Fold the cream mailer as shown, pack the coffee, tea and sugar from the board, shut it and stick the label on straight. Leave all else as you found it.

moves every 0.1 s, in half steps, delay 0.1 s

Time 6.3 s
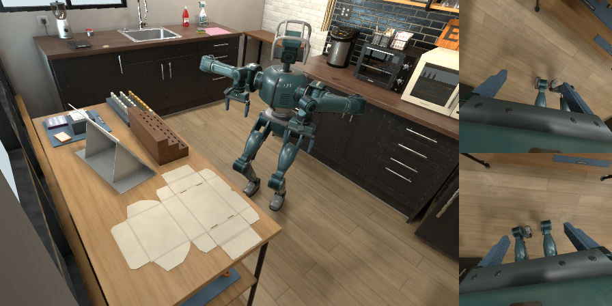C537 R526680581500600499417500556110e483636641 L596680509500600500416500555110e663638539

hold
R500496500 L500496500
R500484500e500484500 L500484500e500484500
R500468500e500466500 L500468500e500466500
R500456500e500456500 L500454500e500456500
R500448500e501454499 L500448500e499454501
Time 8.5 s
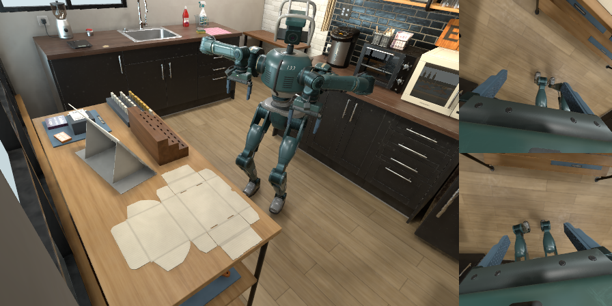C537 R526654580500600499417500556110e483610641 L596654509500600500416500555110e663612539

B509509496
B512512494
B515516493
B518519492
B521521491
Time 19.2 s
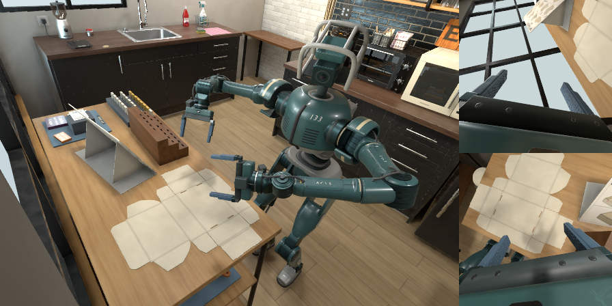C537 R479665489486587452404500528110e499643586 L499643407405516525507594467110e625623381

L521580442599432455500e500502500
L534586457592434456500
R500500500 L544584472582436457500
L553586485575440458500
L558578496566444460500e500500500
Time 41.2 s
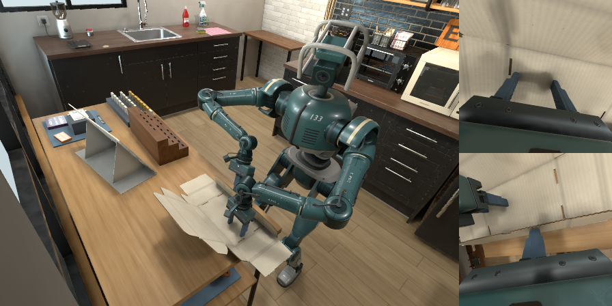C537 R526709460480590461438518576000e489642536 L525721420490599493438499579065e599662393

R538514531511502522500
R536522529512502516500
R527522521511500509500
R511512509
hold
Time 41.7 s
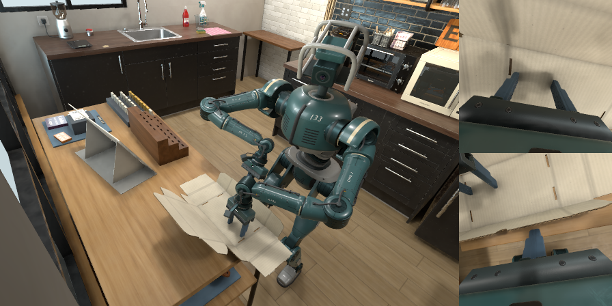C537 R535713467463588470437500578000e493646521 L525721420490599493438499579065e599660393

hold
hold
R464508526493500495500
R430514554485498489500e467486644
R419514566482496486500e478480680
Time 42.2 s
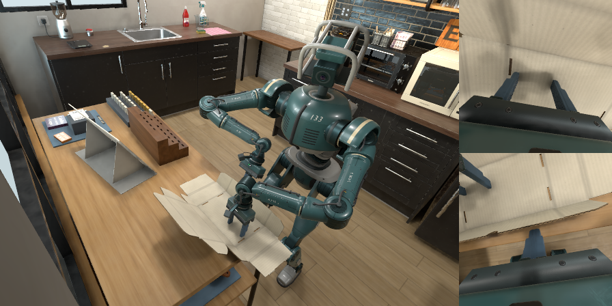C537 R530715471465588467437504577000e491646526 L525721420490599494438499579065e598660393

R422512566482496486500e502480686
R425512561486498491500
R425510554491500492500
R437496513495498491500
R451482469497498487500
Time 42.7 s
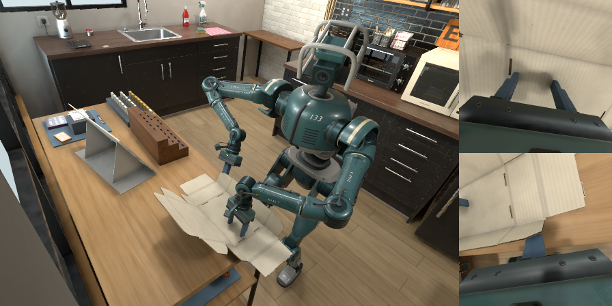C537 R509718487476586456436520575000e492641571 L525721420490599493438499579065e599660393

R465474443496496474500e491464478 Le500506503
R477472432495492461500e489458464
R496476426508490464500e482460425
R517482423524488473500e479462385
R542494433537488481500e485470366
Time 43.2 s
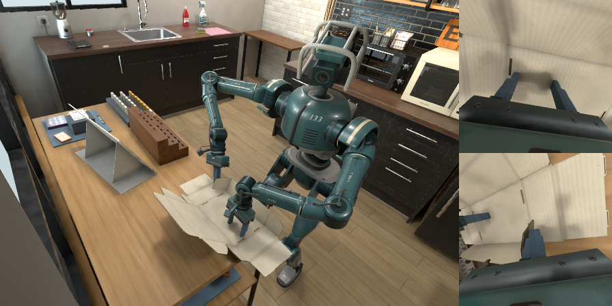C537 R504711471502590457439535571000e490632564 L525721420490599493438499579065e599661393

R558506448542488487500e497482364
R568516469535492491500e505494388
R569522487520496496500
R554520500
R534514505
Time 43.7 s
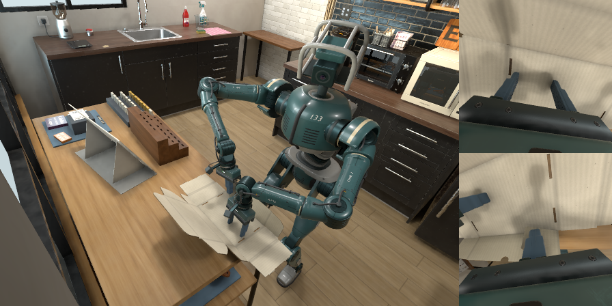C537 R520714461513598484436520574000e489627534 L525721420490599493438499579065e599660393

R515508505
hold
hold
hold
R469490495
R438478496496502501500
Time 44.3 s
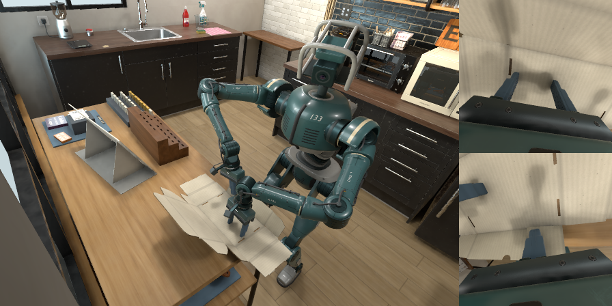C537 R523715462513598484436521574000e489628532 L525721420490599493438499579065e599660393

R427476508484504503500
R435484523470506505500
R444494539461510508500e501508616
R452500545461510508500e510512620
R444508533472504495500
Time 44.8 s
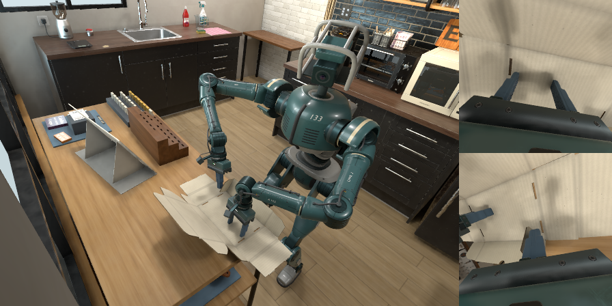C537 R506710466508593464439533572000e488629553 L525721420490599494438499579065e599661393

R427518520485498484500
R408522504496494477500
R404522494499490474500
R405518483492490473500
R408514475485492474500
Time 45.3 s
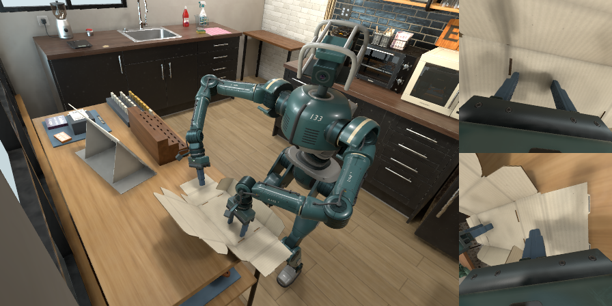C537 R485714471522585452444551565000e490637564 L525721420490599493438499579065e599660393

R415510471482496476500
R421508468480498480500
R434510462482498486500
R452516446489500491500
R470518436496502496500e519544401
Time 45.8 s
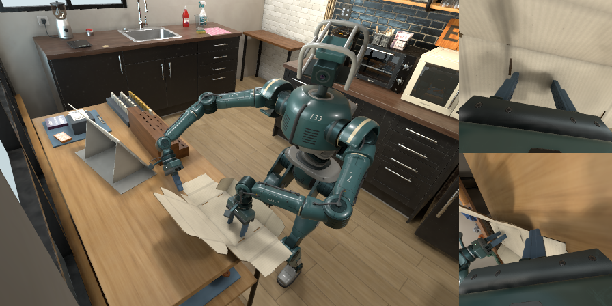C537 R464717463542569441454572552000e489653547 L525721420491599493438499579065e599660393

R507510454499502499500
R546502483
R562480504502502506500
R566464514508502509500
R568456507516502518500
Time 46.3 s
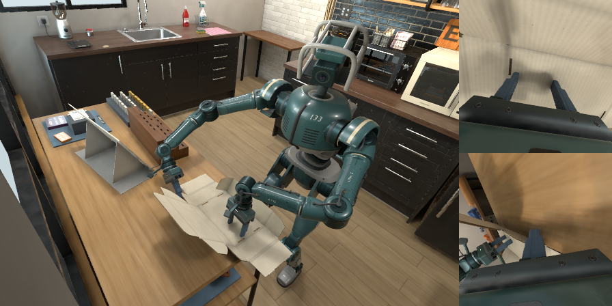C537 R469717454542568440456573552000e490657544 L525721420491599493438499579065e599661393

R568462493523502525500
R562470477528502529500
R557482465533502532500e492420440
R550496451536500532500
R539510441535500528500
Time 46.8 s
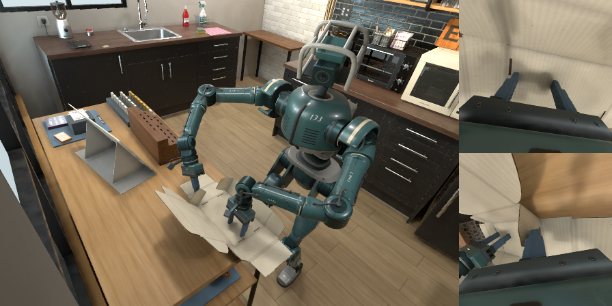C537 R486708451521587456442547567000e488639546 L525721420491599493438499579065e599661393

R524524439529500517500
R509532438522498510500
R497532452
R495526467504500502500
R494514484
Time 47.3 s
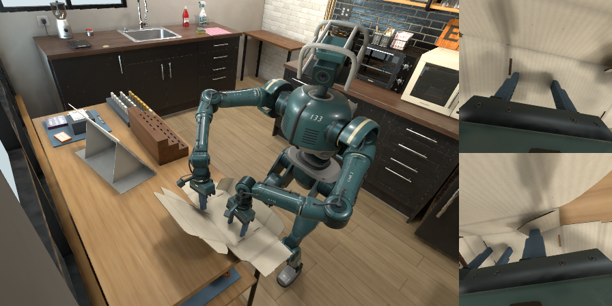C537 R491714436507597479436521574000e493636518 L525721420490599494438499579065e599661393

hold
hold
R499502499
hold
R499494508499500499500
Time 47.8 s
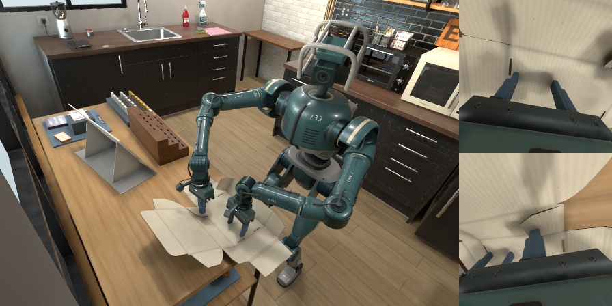C537 R491716434506598479436520574000e494637516 L525721420490599493438499579065e599661393

R505476533495500497500
R502464554489500496500e475468578
R493468562481502490500e474484598
R481478560473502481500e479508612
R467492553469500474500
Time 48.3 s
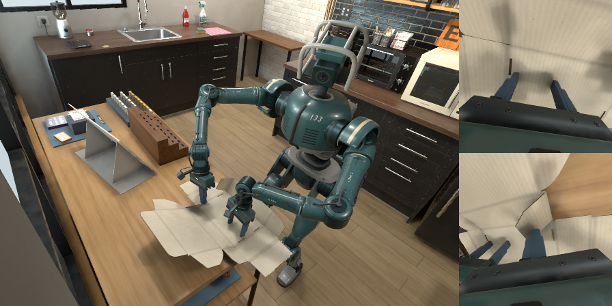C537 R491709444510595470438529573000e489633531 L525721420490599494438499579065e599660393

R460502551473500476500
R463506557485498484500
R470508566502496493500
R478510575518496505500
R481510578528498513500
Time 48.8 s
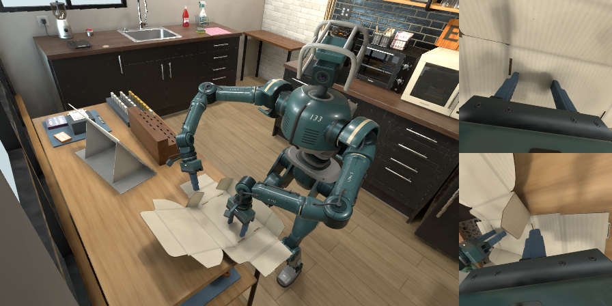C537 R482709460526586455444551565000e488641554 L525721420490599494438499579065e599661393

R480512577532498517500e502468517 Le500506503
R474514574533498519500e502470511
R472516568533498519500e501478504
R470518566533498519500e501480501
R466518565533498522500
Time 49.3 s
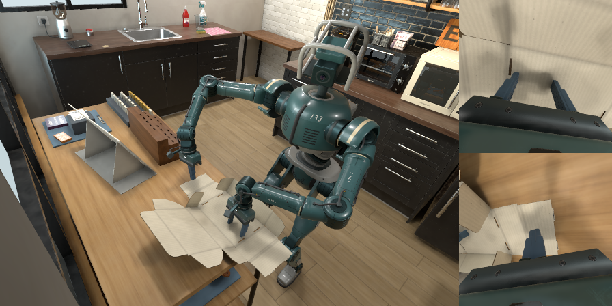C537 R476712481512597481437522574000e489634560 L525721420490599493438499579065e599661393

R471516552529500517500
R484508527515500508500
hold
hold
hold
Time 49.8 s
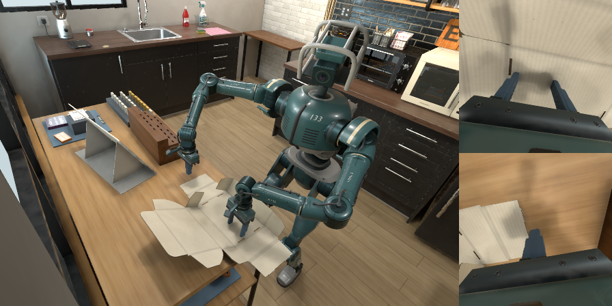C537 R471715492500600500435500576000e489632559 L525721420490599493438499579065e599661393

hold
hold
R500502497
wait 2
R503522500500494500500
R507540502500490500500
R507540502501492501500
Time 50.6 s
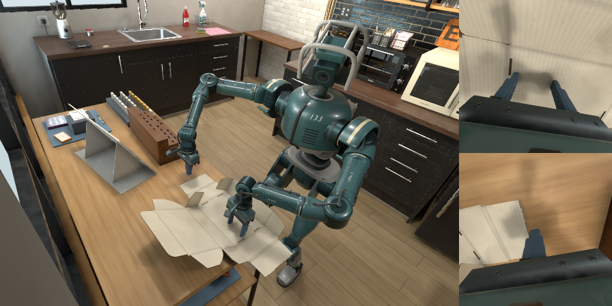C537 R471717492500600500434500575000e489633558 L525721420490599493438499579065e599661393

R504528496
R509514489
R515506481
R515504481494500502500e500492497
R511502488485500510500
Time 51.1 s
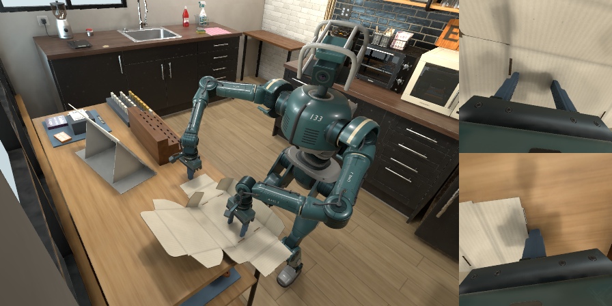C537 R473722491499600501431499573000e488635556 L525721420490599493438499579065e599661393

R506500489465504523500
R508496488444510528500
R513496488438512499500
R516494488438508464500
R513494488449502452500e527534561
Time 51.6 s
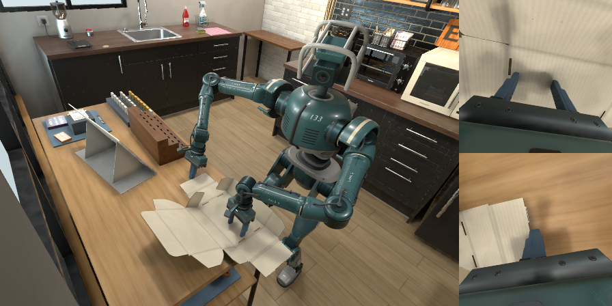C537 R474721490484593468436515575000e493636573 L525721419490599494438499579065e599661393

R509492486459498454500e519548534
R507488486464494457500e514550519
R508484485469490456500e508548503
R514476480477482456500e494546476
R520466471485476459500e485530459
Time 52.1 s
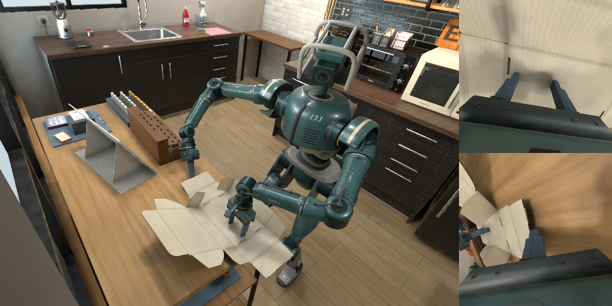C537 R476719488522574436452565559000e498648583 L526721419491599494439499579065e599661393

R522456467496478471500
R523450466505482485500
R528450462
R528460465504496499500
R517478480
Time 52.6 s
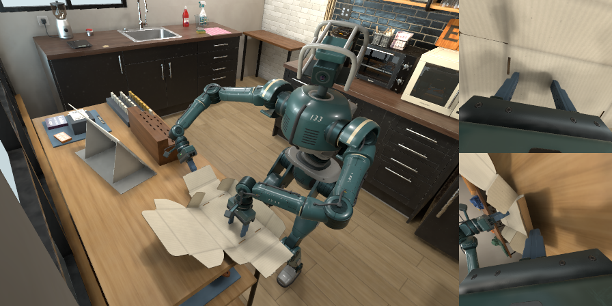C537 R482708480548564440459577549000e494650574 L526721419491599494439499579065e599661393

hold
hold
hold
R497500500 L500516503
R496502501 L498516504 B499502500
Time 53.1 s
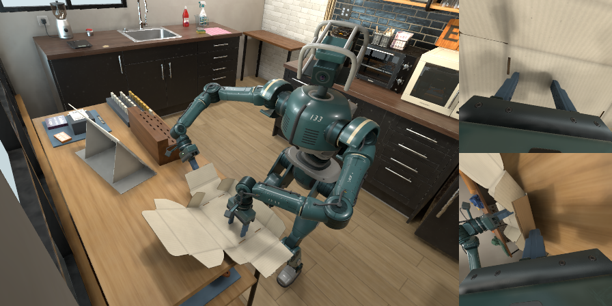C537 R484705478548565441459576550000e493649573 L526721419491599494439499579065e599661393

R493502504 L494516508 B499504500
R490500506 L492516509 B499506500
R487500509 L491516514 B499507500
R484502512 L486516515 B498509500
R481502514 L483516517 B498511500
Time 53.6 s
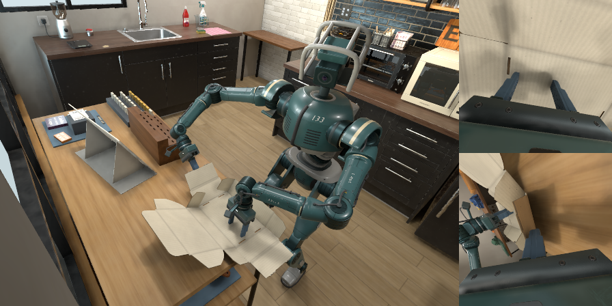C537 R484705478548565441459576550000e495649572 L526721419491599494439500579065e599661392

R479502516 L480516520 B498512500
R478502517 L482516522 B498513500
R476502518 L477516523 B497514500
R475500520 L476516524 B497515500
R475500520 L476516524 B497515500
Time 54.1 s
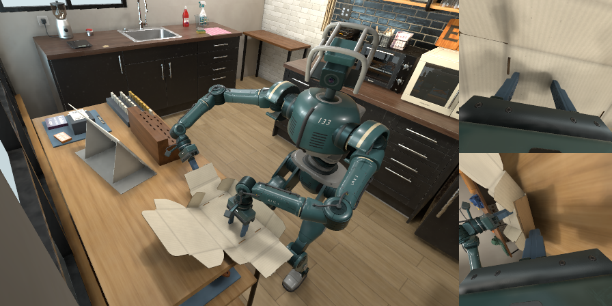C537 R484705478548565441459576550000e501649568 L526721420491599494439500579064e598662392

R475502520 L477516526 B497515500
R473504521 L476516527 B497516500
R473502521e499492499 L476516527 B497516500
R475502520 L476516527 B497515500
R476502518 L477516526 B498514500
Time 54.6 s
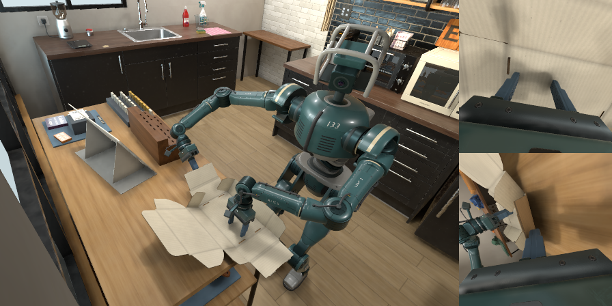C537 R484705478548565441459576550000e508649562 L526721420491599494438500579064e598662392

R478502517 L479516524 B498514500
R479502516 L479518521e477498526 B498514500
R481502514 L480516520 B497512500
R482502513 L483516517 B498510500
R484502512 L486516515 B498509500
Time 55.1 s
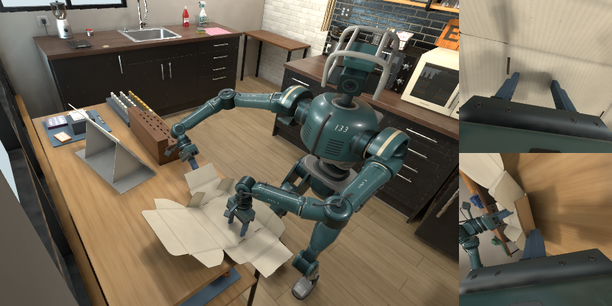C537 R484705478548565441459576550000e513649557 L525721420491599494438499579065e598661393

R487502509 L488516513 B499508500
R491502505 L491516511 B499506500
R493504504 L494516508 B499504500
hold
hold
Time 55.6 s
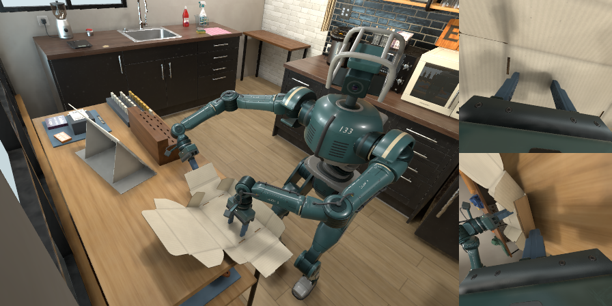C537 R484705478548565441459576550000e516649553 L525721420491599494438499579065e599661394

hold
R515490481509500508500 L499510501500500500500
R532478464520500517500 L499516501
R544476450524498518500 L497518503499500499500
R543484449524498518500
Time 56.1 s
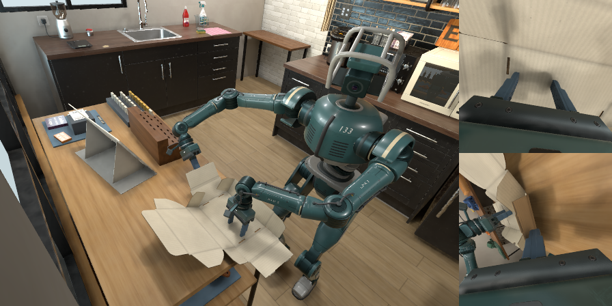C537 R487702475544571446454570555000e516646555 L525721420491599494439499579065e599661394

R538484453520500517500
R537486451516500512500 L499518501
R538490453512500508500e490482474
R528494462507500505500
R496498501499500499500
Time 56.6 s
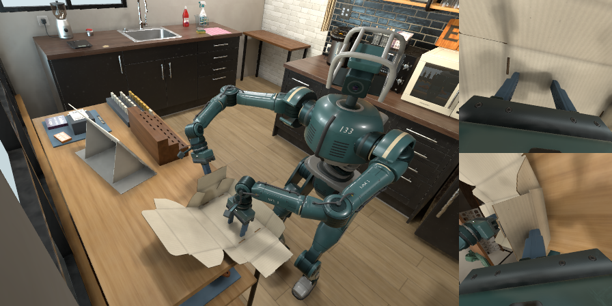C537 R498697462533586460446552566000e514641550 L525721420492599494439499579065e599661394

R462500542491500492500
R447504563489500491500
R445504562492500494500
R445498562
R448492562500498500540 L500516500499498499460
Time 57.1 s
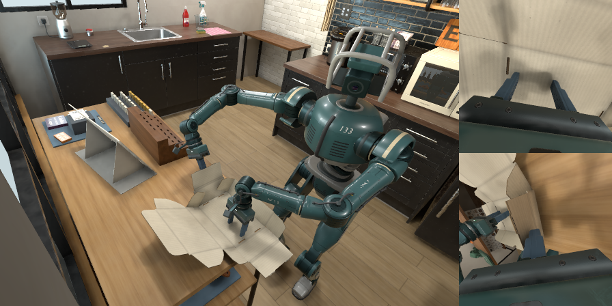C537 R490697471536582456448557563000e515642555 L525721420491599494439499579065e599661394

R460484546504486507540e499488499 L500502497499496499460
R477478523506470516540e494480487 L504486489497494500460
R509472486505450527540e490476477 L519472473498494504460
R537472457504434534540 L535470461502496509460
R549480441503424537540 L553480448505498512466
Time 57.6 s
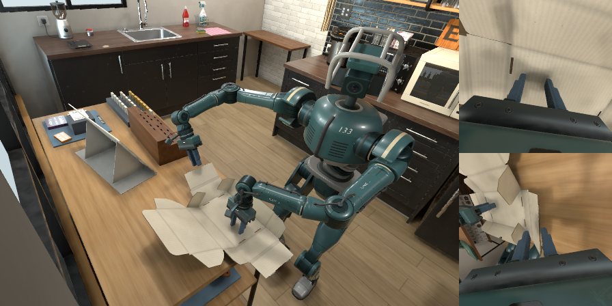C537 R483692480535587466429549551027e515639554 L527719418491599493436499577034e600660391

R552492435502422536540 L567494440505498514500
R555504432501424531540 L572496439506498516500
R558510430501422531540 L573496438505498517500e609500433
R558514430500422530537 L577498445502498517500
R557518431498424528500e493490432 L581500455499498520500
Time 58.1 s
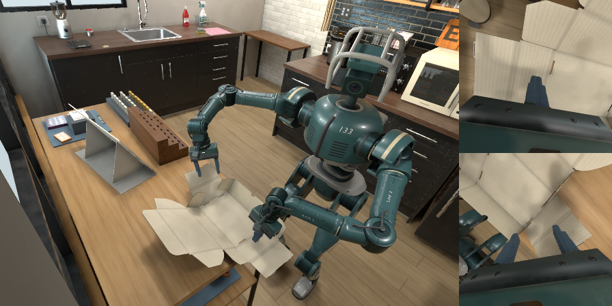C537 R498690462521597489403519486072e511636539 L544715402476597497436486575000e625661371

R552536441500434524500 L583500480491496524500
R543556449500446521500 L586502504484494527500
R527580470501470513500 L582504529478494530500
R512594487 L577504544477492528500
R506598495 L566504562482494522500
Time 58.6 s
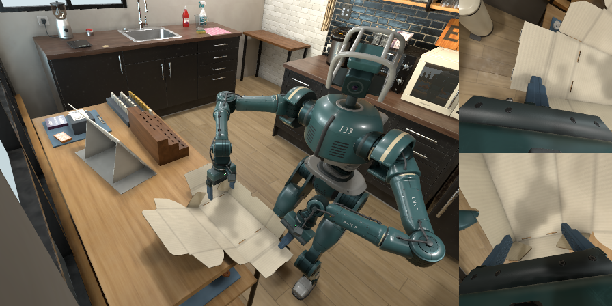C537 R510703447503600497423501436100e510639524 L567715399454588486437479575000e654663364

R504592496501500501500e504534483 L553506568488496513500
R503568497 L527504543495498507500
R500542500 L508502515
R501522501
R500522503
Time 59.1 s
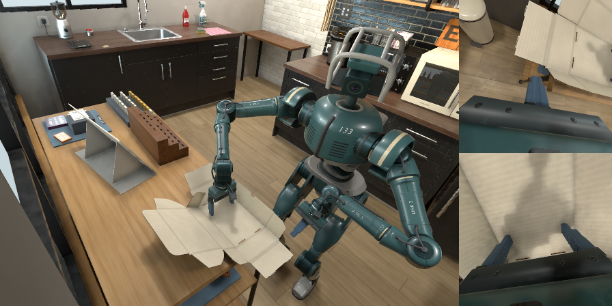C537 R511722446501600497423499436100e511647520 L579716411445580476437479575000e658671367

hold
hold
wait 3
L496502498
hold
hold
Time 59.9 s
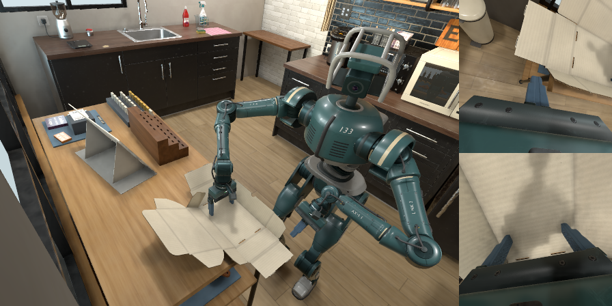C537 R511722446501600497423499436100e511647520 L579716411445580476437479575000e657671367

hold
L473510518502502496500e460508506
L447516534505502493500e430516514
L432498523509502495500e437506510
L432476502516504500500e463486501
L437470492528506502500e494474487
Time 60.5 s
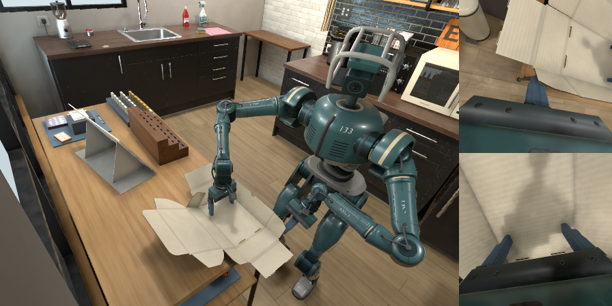C537 R511722446501600497423499436100e511647520 L569717416447583480437478575000e646673369

L441470494540508502500
L443474502541510498500
L444478515535512488500
L447486528519512473500
L454494538505514461500
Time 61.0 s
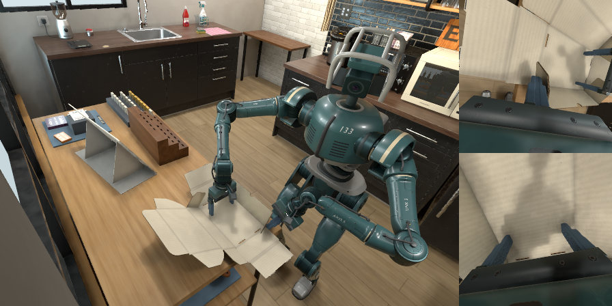C537 R511722446501600498423499436100e511647520 L554710416450586511442457569000e642667367

L463504549500514455500
L474512558498510456500
L489522560499506472500e425494545
L498526555499504487500
L505524539
